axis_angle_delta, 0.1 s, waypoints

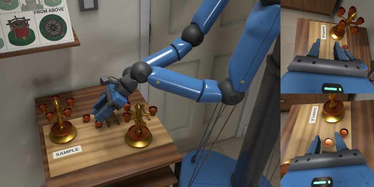R 641 142 69, 60 48 -64, 63 -78 0, 48. L 607 255 189, 69 14 -71, 29 -95 10, 45. Base. Camera 391 1034 845, 6 -81 -59, -100 -8 0

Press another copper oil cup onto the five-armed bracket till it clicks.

right position: 0.2 0.2 -0.2; rotation: -0.32 0.87 0.36 0.3
left position: 0.0 0.0 0.0; rotation: -0.69 -0.38 0.61 0.3
base: 0.0 0.0 0.0
